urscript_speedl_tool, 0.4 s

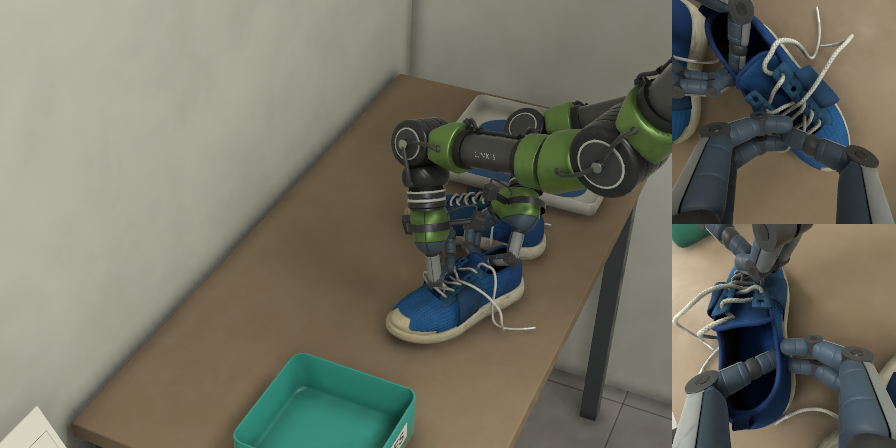R 223 1158 1477, -58 74 -33, -50 0 87, 1, tips 0 -10 129, 12 5 129, -12 9 131. L 163 1131 1417, 24 96 16, -18 20 -96, 0, tips 0 6 126, 12 -1 126, -12 -1 129. Base. Camera 1213, -1 59 81, 100 1 0

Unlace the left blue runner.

speedl(in_tool([0.000, 0.000, 0.000, 0.00, 0.00, 0.00]), a=5) # right
rq_move(254) # right
set_thumb([0.000, 0.000, 0.000]) # right
set_index([0.000, 0.000, 0.000]) # right
set_middle([0.000, 0.000, 0.000]) # right
speedl(in_tool([0.002, 0.021, -0.099, 0.00, 0.00, 0.00]), a=5) # left
rq_move(255) # left
set_thumb([0.000, -0.004, -0.001]) # left
set_index([0.000, 0.000, 0.000]) # left
set_middle([0.000, 0.005, -0.002]) # left
set_base([0.000, 0.000, 0.000])
